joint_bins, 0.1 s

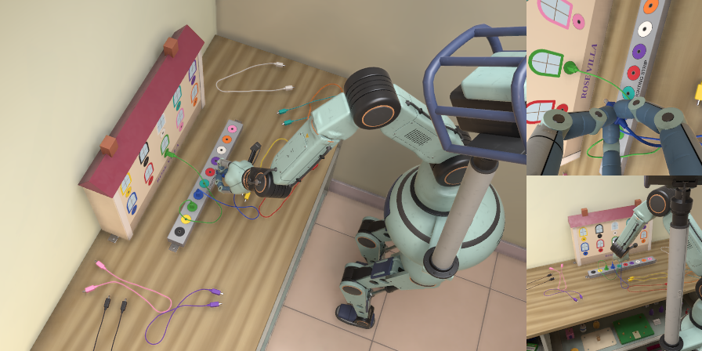R joints -32 32 113 -96 39 -42, 539 177 944, 67 -27 -69, -64 27 -72, 2, tips 0 -6 142, 11 2 144, -11 2 144. Torso joints 288. Base. Camera 181 937 2420, 15 -47 -87, -93 -37 4

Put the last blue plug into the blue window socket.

121 130 120 134 130 119 44 128 128 128 128 128 128 128 128 128 128 128 128 128
